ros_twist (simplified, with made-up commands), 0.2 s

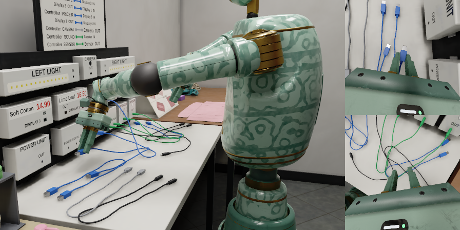R 367 -343 157, 45 26 -85, 51 -86 1, 28. L 601 173 79, 22 45 -87, 90 -44 0, 15. Base. Camera 198 1179 425, 11 -97 -22, -99 -11 0

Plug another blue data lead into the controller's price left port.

right_twist: {linear: {x: 0.000, y: 0.000, z: 0.000}, angular: {x: 0.00, y: 0.00, z: 0.00}}
right_gripper: {position: 0.028}
left_twist: {linear: {x: -0.050, y: -0.085, z: 0.073}, angular: {x: 0.02, y: -0.01, z: -0.68}}
left_gripper: {position: 0.000}
cmd_vel: {linear: {x: 0.000, y: 0.000}, angular: {z: 0.00}}
